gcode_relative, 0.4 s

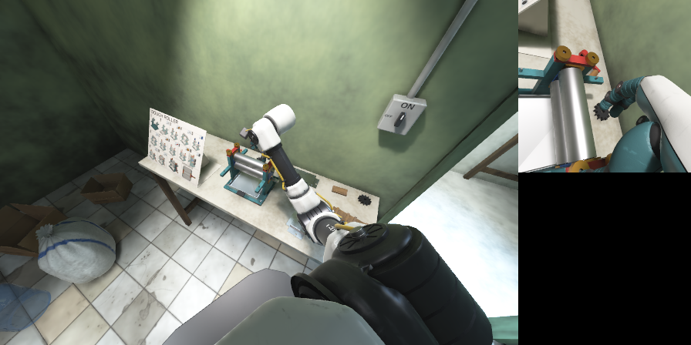R 497 -348 265, 0 0 -100, 99 -16 0, 72, tips 15 3 124, 23 90 126, 6 90 125, -10 40 66, -21 40 59. Base. Head -34 47. Camera 56 -50 720, 56 -38 -73, -56 -83 0

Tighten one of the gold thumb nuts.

G91 G1 X82.1 Y40.8 Z-12.8 A-0.5 B0.1 C12.0 S36.4
M100 (thumb) 0.0 12.9 0.1
M100 (index) 0.1 -14.7 0.5
M100 (middle) -0.1 -12.3 0.1
